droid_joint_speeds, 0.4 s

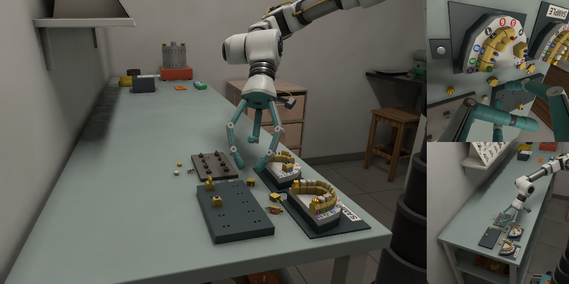R joints 56 59 -78 118 -108 43 169, 440 -34 39, 26 58 -77, 30 71 64, 49, tips 0 53 154, 17 10 200, -17 10 200. Torso joints 402. Base. Camera 606 518 311, -15 -92 -36, -99 16 -1

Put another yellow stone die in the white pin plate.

[-0.02, 0.01, 0.00, 0.00, -0.01, -0.03, 0.00, 0.72, 0.000, 0.000, 0.000, 0.000, 0.000, 0.000, 0.000, 0.000, 0.000, 0.000, 0.000, 0.000, 0.000]
